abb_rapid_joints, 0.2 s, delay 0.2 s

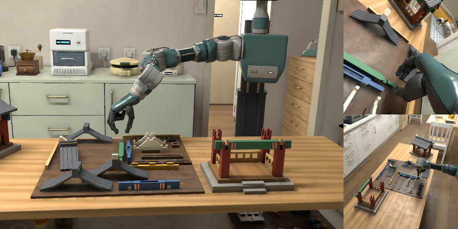R joints 69 65 -72 76 44 -87 89, 568 -530 70, -1 -1 -100, 22 -98 0, 22, tips 15 28 125, 24 65 125, 6 65 126, -10 40 66, -22 39 59. Torso joints 639. Base. Camera 1878 -213 480, -96 -10 -25, -11 99 3
MoveAbsJ [69.0,64.8,-71.5,76.4,44.2,-87.1,89.4], vmax, fine, tool0;
g_MoveTo 22.3;
Set_thumb [15.1,28.1,124.5];
Set_index [23.6,65.2,125.3];
Set_middle [6.3,65.5,125.5];
Set_ring [-9.8,40.4,65.9];
Set_little [-21.5,39.4,59.4];
Set_torso [638.6];
Set_base [0.0,0.0,0.0];

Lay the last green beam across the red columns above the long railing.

MoveAbsJ [64.8,64.0,-71.5,74.5,43.8,-81.9,92.0], vmax, fine, tool0;
Set_thumb [15.2,28.6,124.8];
Set_index [23.8,64.7,125.4];
Set_middle [6.0,65.5,125.5];
Set_ring [-9.9,40.7,66.3];
Set_little [-21.4,39.5,59.4];
